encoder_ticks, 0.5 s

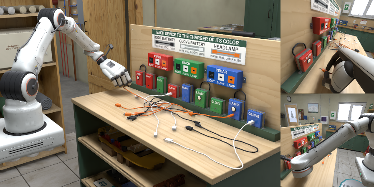R joints -35 42 81 -73 81 132, 718 237 46, 44 0 -90, 6 -100 3, 0, tips 26 53 155, 26 78 157, 9 65 88, -15 62 78, -32 60 71. Torso joints 517. Base. Camera -276 -1300 570, 55 78 -30, 81 -58 -2
1645,2531,2969,1214,2973,3546,0,26,53,155,26,78,157,9,65,88,-15,62,78,-32,60,71,517,0,0,2048

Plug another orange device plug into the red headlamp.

1661,2674,2707,1206,3185,3404,0,29,71,145,30,60,146,9,64,89,-15,62,78,-31,60,72,517,0,0,2048
